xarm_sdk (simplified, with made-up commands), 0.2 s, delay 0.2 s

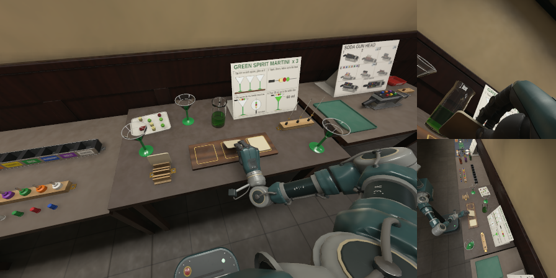R 488 -234 894, 91 -1 -42, 42 0 91, 0, tips 15 40 125, 23 55 125, 6 54 125, -10 42 56, -22 42 51. Base. Head -13 49. Camera 128 -22 1415, 63 -14 -76, -22 -98 0
arm.set_servo_cartesian([487.8, -234.4, 894.5, 114.9, 0.0, 89.5])
arm.set_gripper_position(0)
arm.move_thumb(14.9, 40.5, 124.6)
arm.move_index(23.4, 54.7, 125.5)
arm.move_middle(6.2, 54.1, 125.3)
arm.move_ring(-10.1, 42.2, 56.1)
arm.move_little(-21.9, 41.7, 51.0)
base.move(0.0, 0.0, 0.0)
head.move(-12.7, 49.3)

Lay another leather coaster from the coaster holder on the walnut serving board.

arm.set_servo_cartesian([487.3, -235.3, 887.4, 115.0, 0.0, 89.3])
arm.move_thumb(14.9, 45.5, 122.6)
arm.move_index(23.4, 52.7, 124.5)
arm.move_middle(6.2, 52.1, 124.3)
arm.move_ring(-10.1, 43.2, 56.1)
arm.move_little(-21.5, 41.7, 50.9)
base.move(0.2, -0.1, 0.0)
head.move(-12.8, 49.3)
